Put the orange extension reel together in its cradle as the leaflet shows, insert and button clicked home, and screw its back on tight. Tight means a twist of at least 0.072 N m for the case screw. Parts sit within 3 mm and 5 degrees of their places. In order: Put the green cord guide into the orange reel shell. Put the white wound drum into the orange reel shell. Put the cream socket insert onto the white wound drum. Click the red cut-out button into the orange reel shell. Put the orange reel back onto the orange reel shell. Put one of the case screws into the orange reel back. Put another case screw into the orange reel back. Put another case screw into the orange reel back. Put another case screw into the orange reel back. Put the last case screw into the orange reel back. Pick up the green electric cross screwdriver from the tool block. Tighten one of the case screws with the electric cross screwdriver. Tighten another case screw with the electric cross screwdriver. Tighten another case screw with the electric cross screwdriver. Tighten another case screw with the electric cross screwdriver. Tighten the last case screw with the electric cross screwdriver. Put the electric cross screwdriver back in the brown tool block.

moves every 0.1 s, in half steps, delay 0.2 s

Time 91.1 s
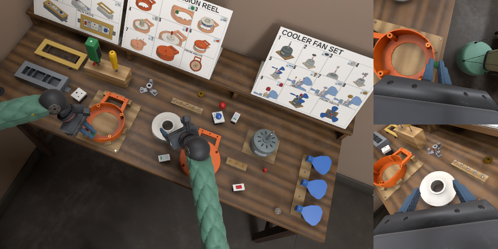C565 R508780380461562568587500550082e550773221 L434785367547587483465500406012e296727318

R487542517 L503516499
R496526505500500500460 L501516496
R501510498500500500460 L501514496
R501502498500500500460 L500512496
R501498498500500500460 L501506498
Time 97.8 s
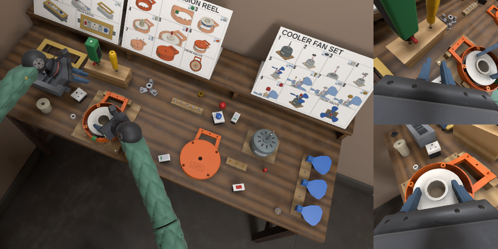C565 R440789387441561553567500574076e520776243 L421779428570569516523500403024e325760308

Le586542488
Le585536490
Le561522498
hold
hold
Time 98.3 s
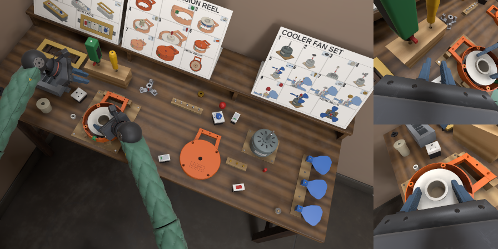C565 R440789387441561553567500574076e520776243 L421779428570569516523500403024e343771302

hold
hold
R503472497 L489474489
R510448495500500500460 L474454479502498501540
R542446486500504500460 L448448463502490501540e467506475
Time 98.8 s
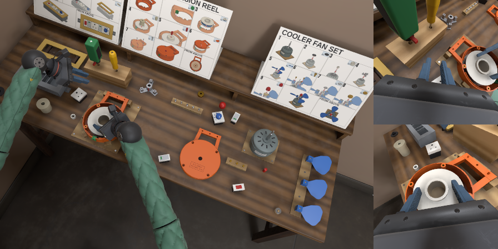C565 R439789387441561553567500574076e521776243 L421779428570569516523500403024e342771302

R576462474500510500460 L427456451501480498540e460518448
R602480464500514500480 L413472441501472496540e453526426
R609490462500514500500 L410486440501470496500e453526416
R610500465500512500500 L408498439501468498500e457526411
R611500467500514500500 L405498440501466498500e465526407
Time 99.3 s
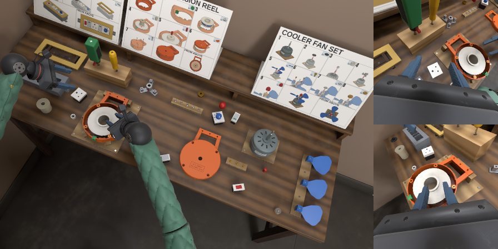C565 R456780382445562557572500569035e532776234 L404769418567568528538501407077e330775286

R610502465500514500500 L402500441501466498500e470524405
R610500463500514500500 L404502442501468496500e475522407
R612496464500514500500 L419516448501474498500e483518416
R610498463500514500500 L435530456501482498500e490514432
R612498466500514500500 L461532472e497508456
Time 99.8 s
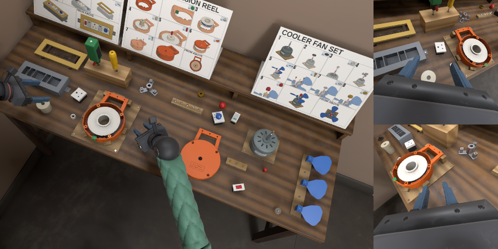C565 R484780373453562563580500560035e546776219 L379770403558566547563500422077e322781261

R610502465500514500500 L478530485
R612498464500514500500 L492518493
R610498463500514500500e538488450 L497504497
R609498462500514500500e534488451
R611498461500514500500e536486452
